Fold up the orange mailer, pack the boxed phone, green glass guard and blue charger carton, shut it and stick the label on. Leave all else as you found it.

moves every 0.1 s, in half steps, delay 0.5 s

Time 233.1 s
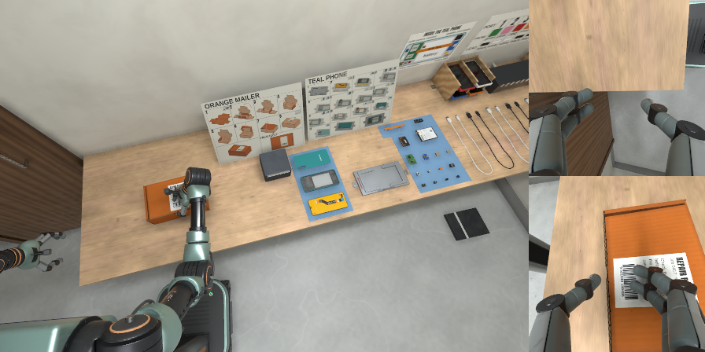C567 R407749328446582482478506597040t500470645i512530646m488524646e443704259 L307739282506595530509529405066t500542645i512459647m488459647e283697189

R498504508
R500508498m500507501
R501512496m500508501
Rm500509501
R502510498m500510502
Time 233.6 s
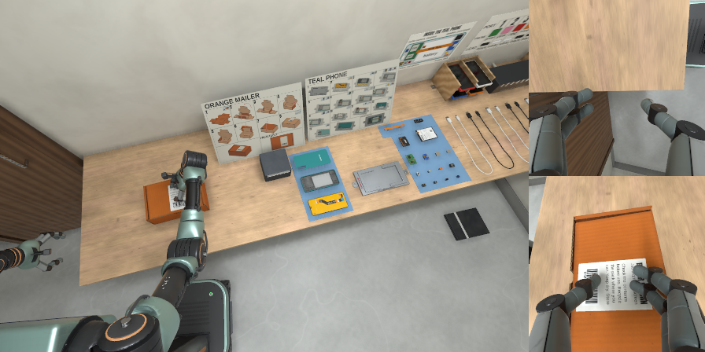C567 R403749341446582482477506597041t500470645i512530646m488526646e440695272 L307739282506595529509529405066t500542645i512459647m488459647e283697189

Rm500511502
Rm500512503
Rm500513503
Rm500514504
R503506496t500496500i500504500m500519503
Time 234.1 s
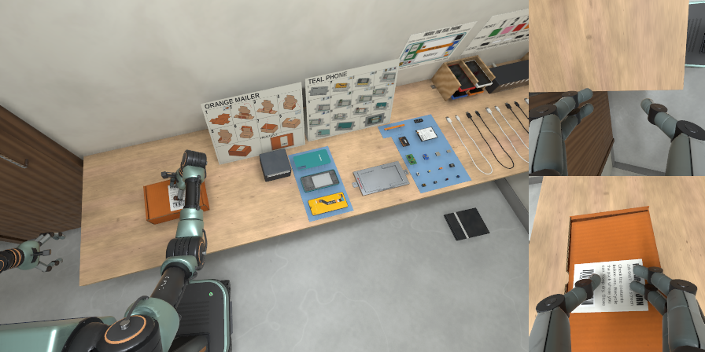C567 R403749341446582483477505597041t500470645i512530646m488525645e440695272 L307739282506595530509529405066t500542645i512459647m488459647e283697189

R503496496t500487500i500512500m500531502
R502486498t500482500i500517500m500540500
R502478498t500486500m500535497
R504468493m500508498
R521450476m500490500
R539438459502500500500m500485502
R555442448505500503500m500489501
R564452445507500504500
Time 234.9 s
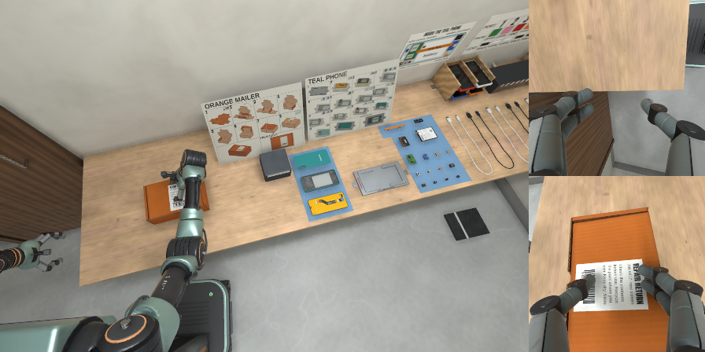C567 R403748341446582483478506597076t500456646i512542647m488556647e440696272 L307739282506595529509529405066t500542645i512459647m488459647e283697189

R570468445
R574478443502498502500
R574482443
R577484442500500500500
R574484443
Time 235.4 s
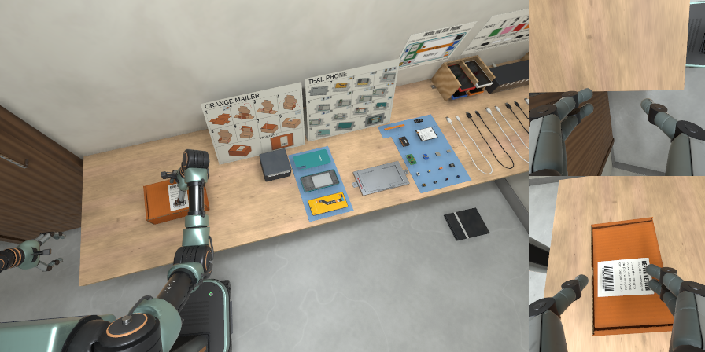C567 R412734333445582486478502598080t500451646i512547646m488549647e450702262 L307739282506595530509529405066t500542645i512459647m488459647e283697189

R570484447
R541490467
R513496488
hold
hold
